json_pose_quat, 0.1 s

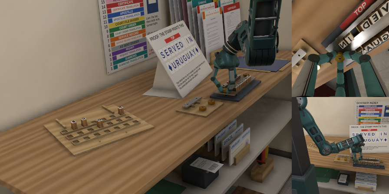R 342 -304 44, 1 0 -100, -94 -33 -1, 19, tips 0 -20 152, 15 9 151, -14 8 151. Base. Camera -237 947 519, 59 -74 -34, -80 -60 -8
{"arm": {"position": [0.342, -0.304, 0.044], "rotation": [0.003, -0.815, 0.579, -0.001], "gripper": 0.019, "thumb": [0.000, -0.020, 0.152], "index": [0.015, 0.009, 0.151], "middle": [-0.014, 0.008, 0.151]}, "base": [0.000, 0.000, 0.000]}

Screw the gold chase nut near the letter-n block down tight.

{"arm": {"position": [0.343, -0.304, 0.042], "rotation": [0.003, -0.792, 0.611, -0.001], "gripper": 0.005, "thumb": [0.000, 0.005, 0.138], "index": [-0.013, -0.006, 0.132], "middle": [0.014, -0.006, 0.131]}}
